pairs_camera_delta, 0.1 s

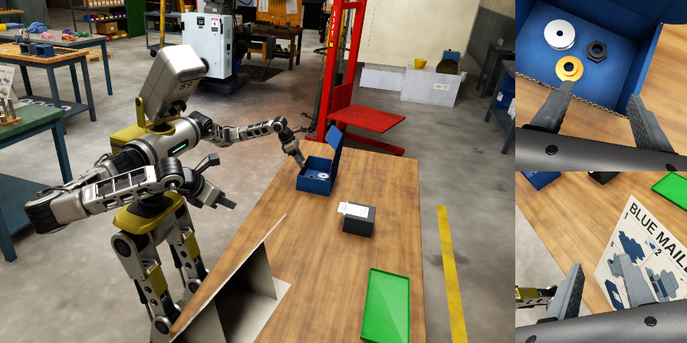R -86 79 1019, 56 36 75, 65 38 -66, 40. L 205 -44 1732, 52 79 33, -15 46 -87, 60. Base. Camera 887, 4 -88 -47

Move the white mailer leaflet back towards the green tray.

R: position x=+0 y=+0 z=+0 | L: position x=-14 y=+5 z=-13 rotation rx=-0.4 ry=-2.1 rz=-2.6 | base forward=+0 left=+0 turn_left=+0.0
